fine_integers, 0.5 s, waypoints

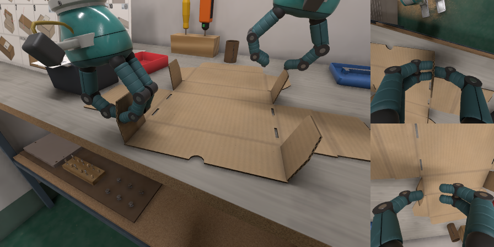R 544 -155 82, 13 12 -98, 26 95 15, 28, tips 0 -25 129, 12 20 131, -12 20 131. L 423 101 34, -6 -20 -98, 24 95 -21, 0, tips 0 9 129, 12 -5 130, -12 -6 130. Base. Head 2 35. Camera 193 3 186, 82 3 -57, 4 -100 0
54435,-15525,8176,4146,29941,2028,2812,0,-2487,12930,1152,2035,13051,-1151,2035,13050,42350,10134,3362,-3866,-30648,3255,0,0,936,12937,1152,-537,13026,-1151,-591,13023,0,0,0,356,6048

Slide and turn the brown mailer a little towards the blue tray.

56536,-18935,7195,3996,29431,2707,1991,0,-2113,12755,1151,1768,12961,-1151,1763,12959,42359,10111,3380,-4053,-30609,3249,0,0,46,12416,1152,65,12708,-1152,157,12577,-3,-7,-1,351,6043
